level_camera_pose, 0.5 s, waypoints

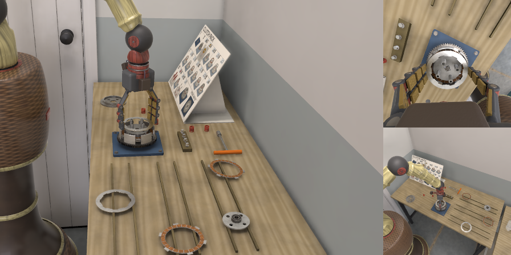R -139 641 1332, -1 100 1, -79 -1 -61, 102. Base. Camera 1544, 3 44 90, 100 -6 0
R465660583499600501421499439102 B500500500

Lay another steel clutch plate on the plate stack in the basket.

R465661583499600501420500439098
